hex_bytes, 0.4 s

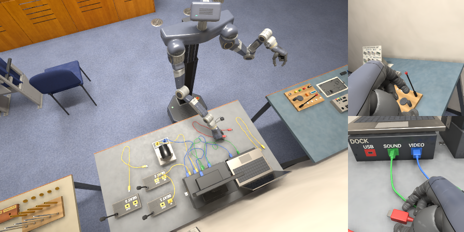R 429 1462 495, 62 78 6, 10 0 -100, 13, tips 16 27 124, 15 67 125, 6 43 74, -10 40 66, -21 39 59. L 765 999 886, 20 88 -43, -90 34 28, 17, tips 15 -24 124, 16 -69 125, 6 -44 74, -10 -40 66, -21 -39 59. Base. Camera 1477, 0 90 43, 100 0 0

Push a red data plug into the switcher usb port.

800800800800800800F4D7FE84A8018027B4802800800800800800800800800800800800800800800800D27800800800800800800800800800800800800800800800800800800
